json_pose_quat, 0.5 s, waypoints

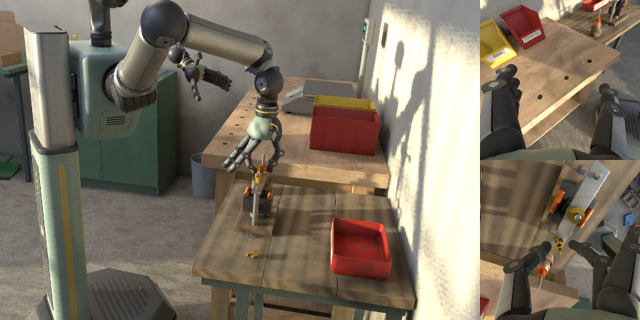R 332 -525 140, -1 -1 -100, -99 16 1, 27, tips 0 -23 145, 23 102 130, 0 22 147, -23 99 132. L 493 77 205, 29 -83 -48, -95 -19 -25, 126, tips 0 76 145, 23 -74 147, 0 -74 147, -23 -74 147. Camera -352 -1507 621, 49 79 -36, 86 -51 5
{"right": {"position": [0.332, -0.525, 0.140], "rotation": [0.009, 0.650, -0.760, 0.000], "gripper": 0.027, "thumb": [0.000, -0.023, 0.145], "index": [0.023, 0.102, 0.130], "middle": [0.000, 0.022, 0.147], "ring": [-0.023, 0.099, 0.132]}, "left": {"position": [0.493, 0.077, 0.205], "rotation": [0.232, 0.625, -0.592, 0.453], "gripper": 0.126, "thumb": [0.000, 0.076, 0.145], "index": [0.023, -0.074, 0.147], "middle": [0.000, -0.074, 0.147], "ring": [-0.023, -0.074, 0.147]}}

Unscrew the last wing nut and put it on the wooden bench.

{"right": {"position": [0.333, -0.517, 0.142], "rotation": [0.035, 0.692, -0.720, -0.028], "gripper": 0.010, "thumb": [0.000, -0.015, 0.145], "index": [0.023, 0.103, 0.130], "middle": [0.000, 0.012, 0.147], "ring": [-0.023, 0.103, 0.129]}, "left": {"position": [0.494, 0.078, 0.205], "rotation": [0.233, 0.625, -0.592, 0.453]}}
